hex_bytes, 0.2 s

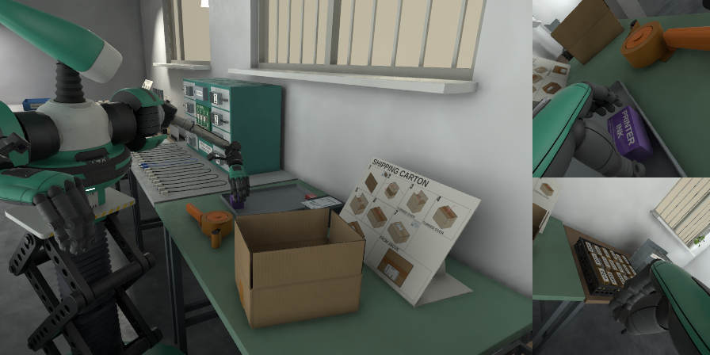R -262 249 465, 42 91 -5, 90 -42 -10, 0, tips 13 43 123, 22 50 125, 3 50 126, -13 51 122, -27 53 109. L -119 535 1355, 5 97 -24, -24 25 94, 84, tips 15 3 124, 21 -96 125, 4 -96 126, -12 -97 121, -28 -97 106. Base. Camera 574, 0 31 95, 100 -1 0

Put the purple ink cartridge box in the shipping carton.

800800800800800800FFF80080080080080080080080080080080080080080080080280C8298008008001FE800800800800800800800800800800800800800800800800800800
